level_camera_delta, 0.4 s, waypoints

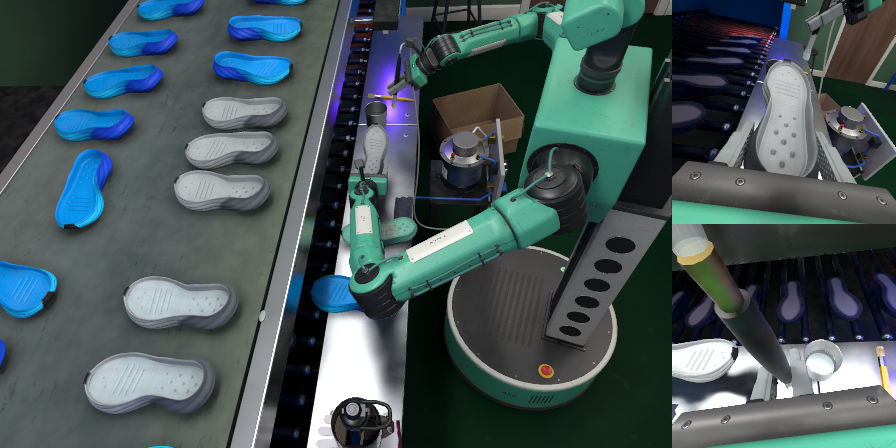R 72 1018 1341, -79 61 1, 0 -2 100, 15. L -7 1105 1073, 15 32 94, 99 -1 -16, 70. Base. Camera 1920, -8 78 62, 99 11 0

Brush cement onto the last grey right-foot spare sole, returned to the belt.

R500500500500500500485 L498568546491497503495 B500500500
